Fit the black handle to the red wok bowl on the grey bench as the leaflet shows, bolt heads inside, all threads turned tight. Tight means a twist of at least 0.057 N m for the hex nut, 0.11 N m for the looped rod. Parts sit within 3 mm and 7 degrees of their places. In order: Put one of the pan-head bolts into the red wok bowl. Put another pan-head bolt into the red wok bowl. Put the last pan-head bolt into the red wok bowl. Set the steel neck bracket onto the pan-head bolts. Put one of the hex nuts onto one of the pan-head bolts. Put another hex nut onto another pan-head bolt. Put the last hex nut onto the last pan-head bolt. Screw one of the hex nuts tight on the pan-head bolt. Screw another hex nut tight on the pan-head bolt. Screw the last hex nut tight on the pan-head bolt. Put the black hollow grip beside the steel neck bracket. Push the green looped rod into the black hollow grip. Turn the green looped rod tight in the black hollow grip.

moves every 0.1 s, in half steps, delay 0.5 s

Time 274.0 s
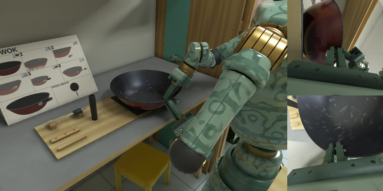C530 R527612437449585486551542575009e589593502 L529614434445445562538417460008e531600349

L499502502542542454500
L500502500526526473500
L500500500505506494488
L500498500484482518500
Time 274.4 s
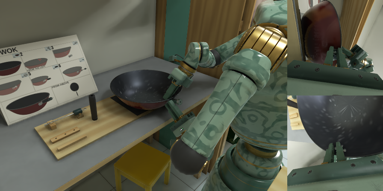C530 R527612437449585486551542575009e589592502 L529614434445445562536417458012e532600348

L501496498466464539500
L501496498457456547500e513504484
L501496498457458547500
L501498498473474529500
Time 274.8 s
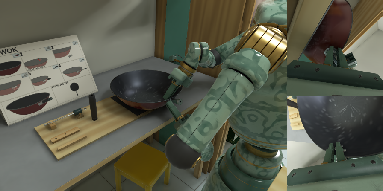C530 R527612437449585486551542575009e589592502 L529614434445444562502425434008e529599352

L500498500495494506510
L499500502517516480505
L499502502534534461500
L501502503543544453500
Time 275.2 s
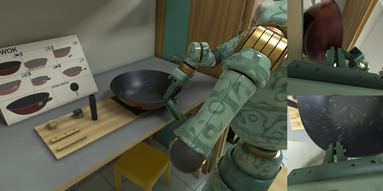C530 R527612437449585486551542575009e589592502 L529614434445444562538417460007e531600349

L501502503542542454500
L499500502527526471500
L500500500505506494488
L501498498483482520500e502500496
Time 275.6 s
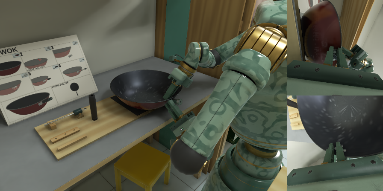C530 R527612437449585486551542575009e589592502 L529614434444445562536417458012e532600349

L502498496466464539500
L502496496457456547500
L502496496458458546500
L501498498473474529500
